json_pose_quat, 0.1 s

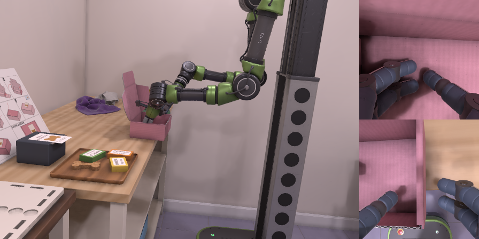R 457 -94 87, 44 8 -89, 4 -100 -7, 47, tips 0 -34 146, 12 30 146, -12 30 147. L 523 57 21, 33 -25 -91, -11 -97 22, 6, tips 0 14 146, 12 -12 147, -12 -7 143. Base. Camera 310 1495 414, 4 -97 -22, -99 -6 8
{"right": {"position": [0.457, -0.094, 0.087], "rotation": [0.041, -0.973, -0.012, -0.227], "gripper": 0.047, "thumb": [0.000, -0.034, 0.146], "index": [0.012, 0.030, 0.146], "middle": [-0.012, 0.030, 0.147]}, "left": {"position": [0.523, 0.057, 0.021], "rotation": [0.119, 0.977, -0.037, 0.172], "gripper": 0.006, "thumb": [0.000, 0.014, 0.146], "index": [0.012, -0.012, 0.147], "middle": [-0.012, -0.007, 0.143]}, "base": [0.000, 0.000, 0.000]}

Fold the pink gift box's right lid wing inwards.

{"right": {"position": [0.475, -0.100, 0.128], "rotation": [0.143, -0.948, -0.088, -0.272], "gripper": 0.050, "thumb": [0.000, -0.035, 0.146], "index": [0.012, 0.034, 0.147], "middle": [-0.012, 0.034, 0.147]}, "left": {"position": [0.521, 0.057, 0.006], "rotation": [0.118, 0.978, -0.037, 0.169], "gripper": 0.027, "thumb": [0.000, 0.013, 0.146], "index": [0.012, -0.011, 0.147], "middle": [-0.012, -0.049, 0.152]}}
